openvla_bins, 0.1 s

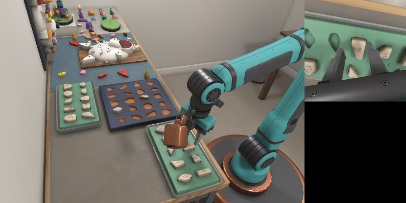R 141 128 800, -6 77 64, 66 51 -55, 38. Base. Camera 673, 6 -77 -64

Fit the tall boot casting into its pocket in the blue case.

128 128 128 129 128 128 88 128 128 128
